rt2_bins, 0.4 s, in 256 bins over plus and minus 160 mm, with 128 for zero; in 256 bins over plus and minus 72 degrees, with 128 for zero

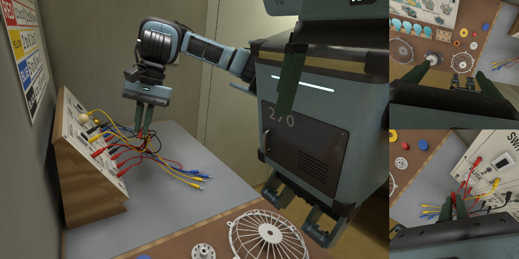R 491 -173 213, 24 10 -97, 81 -56 14, 11. L 398 220 371, 0 0 -100, 0 -100 0, 110. Base. Camera 621 319 441, -47 -79 -41, -87 48 7

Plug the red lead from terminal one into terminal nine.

0 147 144 73 129 124 72 254 128 128 128 128 128 128 0 128 128 128
